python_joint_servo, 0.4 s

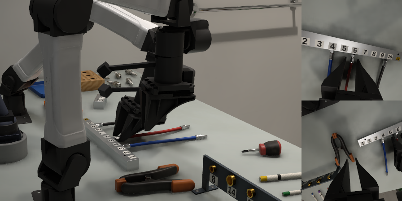R joints 19 -1 106 76 90 23, 267 -210 919, -2 0 -100, 8 100 0, 21. L joints 48 48 63 83 81 55, 270 -24 826, -28 9 -96, -13 98 13, 30. Camera -97 -1124 1278, 36 88 -30, 93 -37 2
right.servo_j([0.328, -0.013, 1.847, 1.323, 1.564, 0.407])
right.gripper.move(0.021)
left.servo_j([0.838, 0.836, 1.108, 1.456, 1.421, 0.967])
left.gripper.move(0.030)

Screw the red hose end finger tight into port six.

left.servo_j([0.838, 0.836, 1.118, 1.449, 1.422, 0.967])
left.gripper.move(0.001)
